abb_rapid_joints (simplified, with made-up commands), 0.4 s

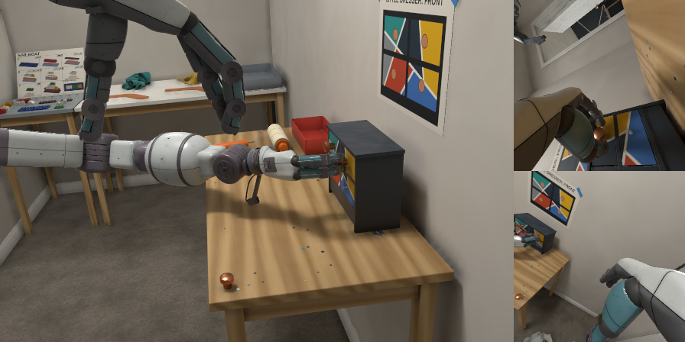R joints 148 57 -72 111 84 -97 52, 687 -249 414, 0 0 -100, 100 0 0, 119, tips 21 -14 152, 30 130 154, 6 130 155. L joints 92 49 -60 90 67 9 -72, 996 216 152, 100 1 0, -1 94 -34, 28, tips 22 -34 153, 34 -82 154, 8 -82 154. Torso joints 275. Base. Camera 749 -717 536, 7 92 -38, 99 -10 -7
T_ROB_R: MoveAbsJ [147.7,57.2,-72.2,111.0,83.7,-97.2,52.2], v10, fine, tool0;
T_ROB_R: g_MoveTo 119.0;
T_ROB_R: Set_thumb [21.3,-13.6,151.9];
T_ROB_R: Set_index [29.9,129.6,153.6];
T_ROB_R: Set_middle [5.8,130.2,154.5];
T_ROB_L: MoveAbsJ [92.1,48.9,-59.8,89.7,66.6,9.2,-72.1], v10, fine, tool0;
T_ROB_L: g_MoveTo 27.8;
T_ROB_L: Set_thumb [21.6,-33.5,153.2];
T_ROB_L: Set_index [33.9,-81.7,154.0];
T_ROB_L: Set_middle [8.3,-81.9,154.0];
Set_torso [274.9];
Set_base [0.0,0.0,0.0];

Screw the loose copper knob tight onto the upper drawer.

T_ROB_R: Set_thumb [21.2,-13.5,151.9];
T_ROB_L: MoveAbsJ [93.3,49.3,-62.1,89.4,68.9,10.9,-73.6], v30, fine, tool0;
T_ROB_L: g_MoveTo 28.6;
T_ROB_L: Set_thumb [21.4,-33.7,153.2];
T_ROB_L: Set_index [33.8,-82.2,154.0];
T_ROB_L: Set_middle [8.8,-82.4,154.0];
Set_base [0.0,-0.1,0.0];
